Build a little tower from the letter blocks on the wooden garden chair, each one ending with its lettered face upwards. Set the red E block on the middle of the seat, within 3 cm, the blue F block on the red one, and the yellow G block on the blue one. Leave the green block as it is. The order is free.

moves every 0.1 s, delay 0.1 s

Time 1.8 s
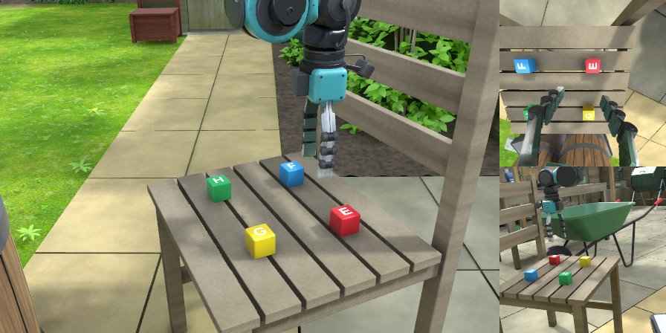C527 R529589425499600500523500403072

R528527492500487499500
R515523495500491499500
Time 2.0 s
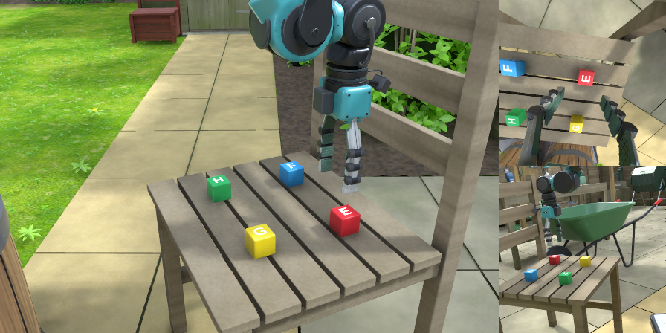C527 R537595423499600500535500406072

R506515499
R501508500500499499500
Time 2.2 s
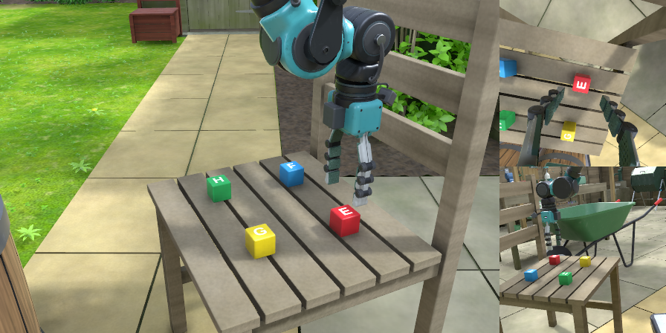C527 R539600422499600500540500408072

hold
R499499500
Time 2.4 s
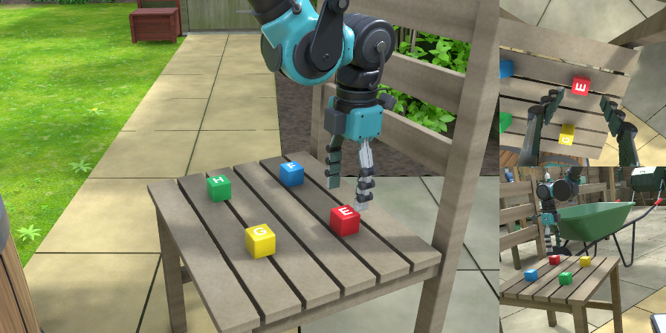C527 R539602422500600500540500409072

hold
hold
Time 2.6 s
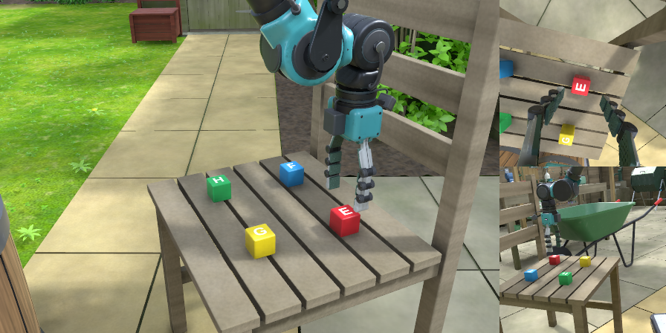C527 R539602422500600500540500408072

hold
hold
R499497500
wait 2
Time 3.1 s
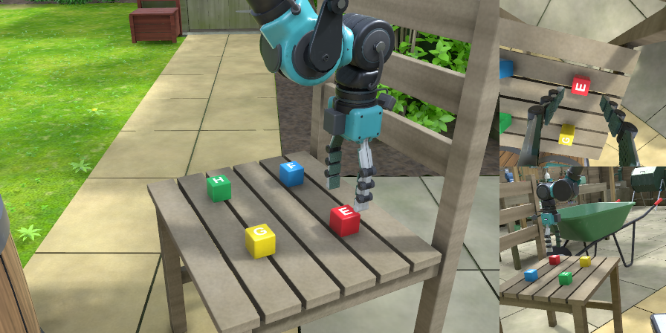C527 R539601422500600500540500408072

R499499501
R499505502
